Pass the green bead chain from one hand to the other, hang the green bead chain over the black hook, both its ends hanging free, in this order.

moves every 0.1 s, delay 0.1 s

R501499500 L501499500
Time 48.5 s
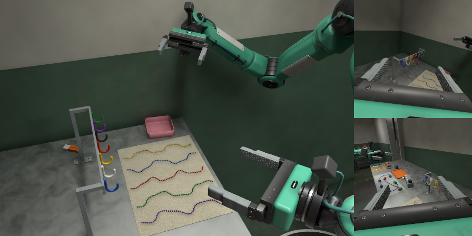C535 R500594458476508403404486522110e592639520 L521600351418507557558503582110e626602249

L501505506499499498500
L502513516498497494500
L502522528496496489500
L502528536495494486500
L502533540494493484500
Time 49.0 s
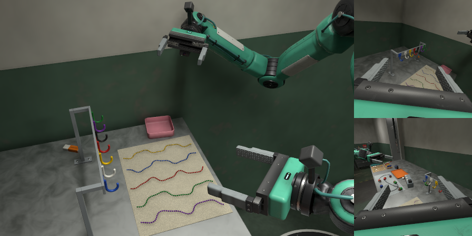C535 R500594458476509403404486522110e592639520 L521606359417518553554500584110e620604252

L504536544494493482460
L504536544493493482460
L504537544493493482460
L504536543493493482460e456520551
L505535543493493482469
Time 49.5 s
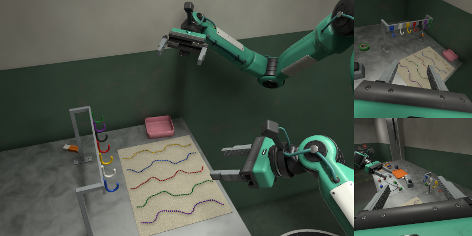C535 R500594458476509403403486522110e591639520 L522625381422549539542495591056e596614270

L506536543494493482500
L505535543494493483500
L505536542494492483500
L506535542493492482500
L507537540493493483500
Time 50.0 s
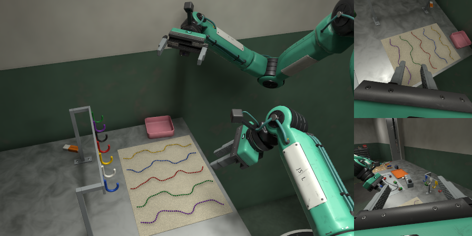C535 R500594458476508403403487522110e592639521 L524642402435572524530494595036e578622300

L506539538494494484500e491513555
L505542532495494485500
L506544529496494485500
L505540523496495488500
L504534519497496491500
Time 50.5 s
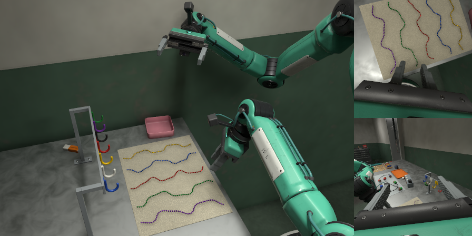C535 R500594458476508403403487522110e591639521 L527666422460591508516498599036e574628327

L503522512498497494500
L503509505
hold
hold
hold
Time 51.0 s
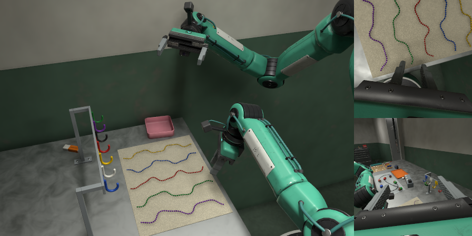C535 R500594458476508403403486522110e591639521 L528674426466594504512500599036e575630336

hold
hold
L501498499
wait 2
L501501499
L498511500
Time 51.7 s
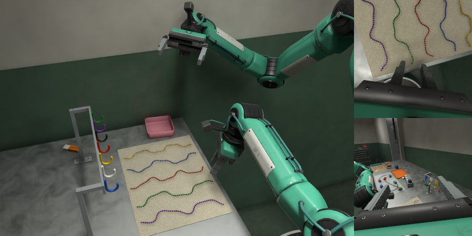C535 R500594458476508403403487522110e591639521 L528674426466594504513500599036e575630336

L496522501
L495528502
L495528502
L497521501
L499514499
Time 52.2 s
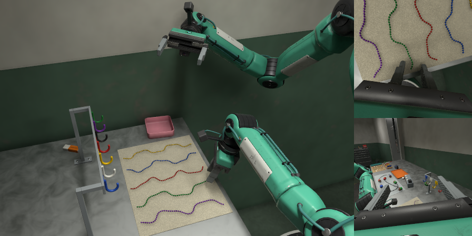C535 R500594458476508403403487522110e591639520 L525685427466594504512500599036e577633338

L500506499
hold
hold
hold
L501501499500500500464
hold
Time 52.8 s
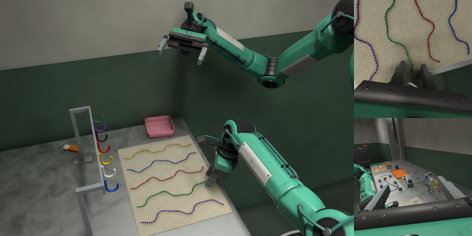C535 R500594458476508403403486522110e591639520 L525688427466594505513500599036e577633338

hold
hold
hold
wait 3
R502505495501499500500 L500491498500501500500
R503512490502499499500 L498480498
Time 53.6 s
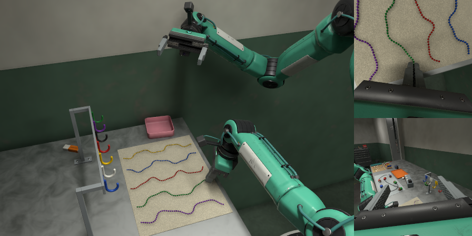C535 R500594458476508403403486522110e591639520 L525688428466594504513500599002e577633338

R504516486503498498500 L496465497500502501500
R504519485503498498500 L494456495500504501500
R504522483504497497500 L491449493500505501500e486482492
R504525482504497497460 L489447493500506501500e486481493
R504526481505497497460 L488446493500506501500
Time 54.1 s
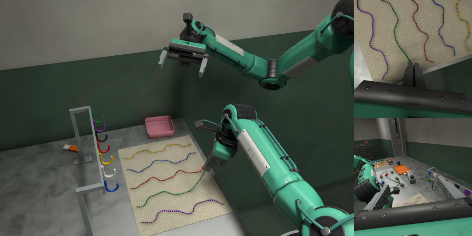C535 R501603452480514403402489518110e592641519 L522671426465594506518500598002e572627335

R505528480505497497461 L487444492500507501500
R505527480505497497500 L488445492501507501500
R504527480505497497500 L488445491501506501500
R504527479505497497500 L488445491500506501500
R505528479505496497500 L487444492500507502500
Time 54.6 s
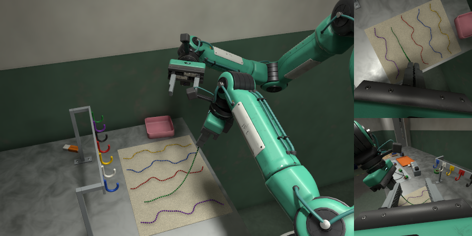C535 R503617442486523404401493512056e593642517 L515643422465593511529499596002e564614330

R505527481505497497500 L488444492501507502500e487472498
R504525482504497497500 L488446492501506501500e489474499
R504523483504497498500 L489446492500506501500e489472500
R504520485504497498500 L489449493500506502500
R503517487503498498500 L491457494500505501500
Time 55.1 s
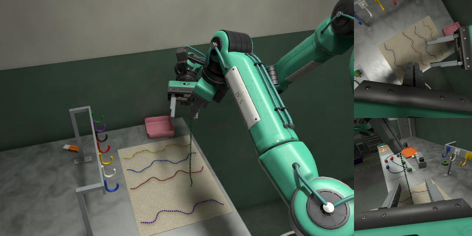C535 R504631432494530405400498506056e591644514 L508615418464592516541500591002e557600328

R503514489503499498500e497504491 L493466495501504501500
R503508493e498504493 L497480496
R502502497e498501497 L500492497500501501500
hold
hold
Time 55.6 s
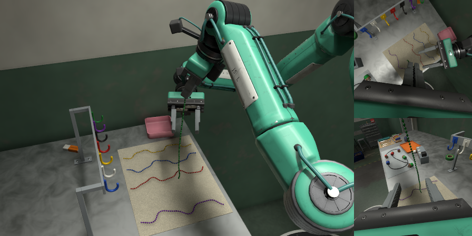C535 R505638428496534406400500504056e590645511 L504601416464591519546500589002e555591328

hold
hold
R502498499
hold
R502498499
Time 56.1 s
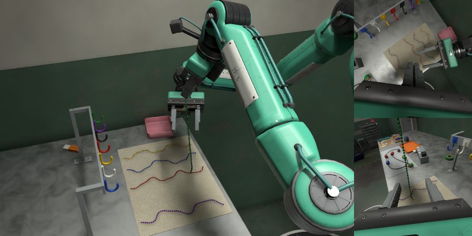C535 R505638428496534406400500504056e590645511 L504601416464591519546500589002e555591328

hold
hold
hold
hold
hold
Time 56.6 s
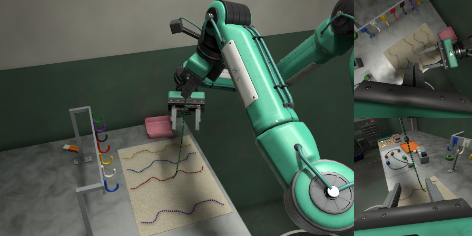C535 R505637428496534406400500504056e591645511 L504601416464591519546500589002e555591328

hold
hold
hold
hold
hold
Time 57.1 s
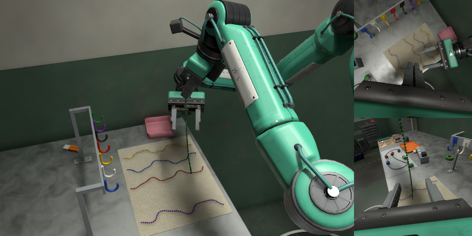C535 R505637428496534406400500504056e591645512 L504601416464591519546500589002e555591328

hold
hold
hold
hold
hold
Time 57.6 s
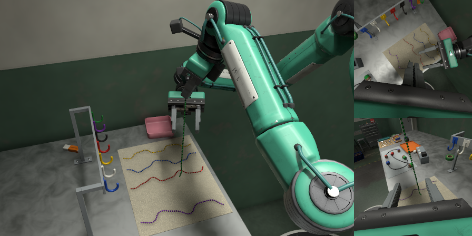C535 R505637428496534406400500504056e591645511 L504601416464591519546500589002e555591328

hold
hold
hold
hold
hold
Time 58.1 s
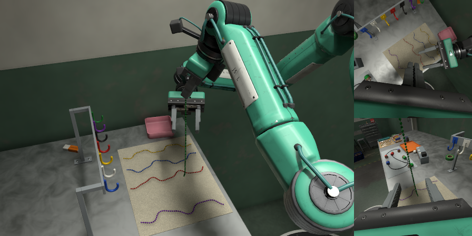C535 R505637428496534406400500504056e591645511 L504601416464591519546500589002e555591328

hold
hold
hold
hold
hold
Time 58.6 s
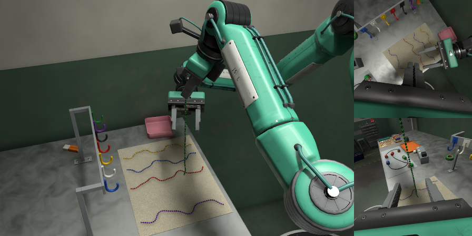C535 R505637428496534406400500504056e591645511 L504601416464591519546500589002e555591328

hold
hold
hold
hold
hold
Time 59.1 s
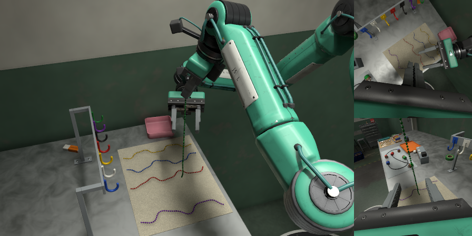C535 R505637428496534406400500504056e591645511 L504601416464591519546500589002e555591328

hold
hold
hold
hold
hold
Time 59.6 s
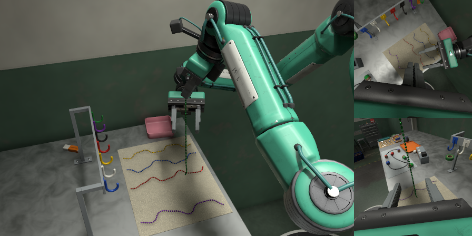C535 R505637428496534406400500504056e591645511 L504601416464591519546500589002e555591328

hold
hold
hold
hold
hold
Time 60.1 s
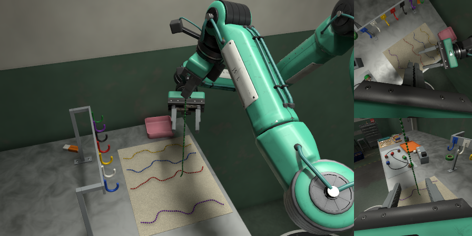C535 R505637428496534406400500504056e591645511 L504601416464591519546500589002e555591328

hold
hold
hold
hold
hold
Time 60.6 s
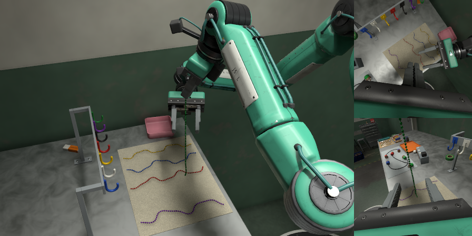C535 R505637428496534406400500504056e591645511 L504601416464591519546500589002e555591328

hold
hold
hold
hold
hold
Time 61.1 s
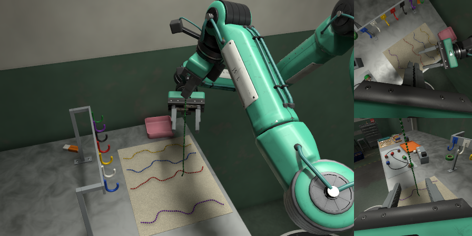C535 R505637428496534406400500504056e591645511 L504601416464591519546500589002e555591328

R501502491
R501505483
R501507475
R500508472
R500508474
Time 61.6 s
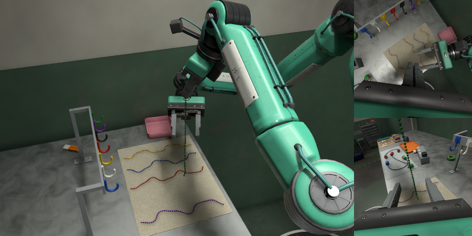C535 R505639422496534406400500504056e589647508 L504601416464591519546500589002e555591328

R501506479
R501503488 L502499499
hold
hold
R501499500500500500460
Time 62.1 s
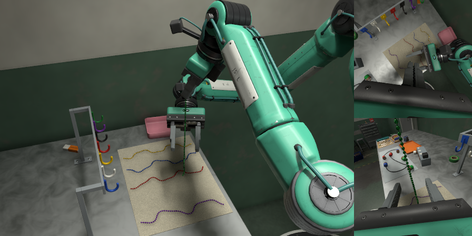C535 R504642413496534406400500504056e588648504 L504601416464591519546500589002e555591328

R501499499500500500460
R501499499500500500460
R502499499500500500478
hold
hold
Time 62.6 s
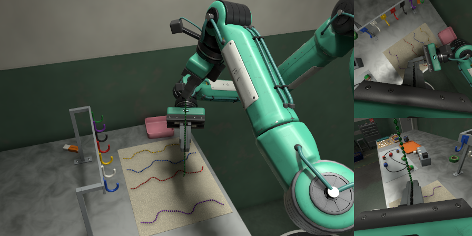C535 R504642413496534406400500504003e588648504 L504601416464591519546500589002e555591328

hold
hold
hold
hold
hold
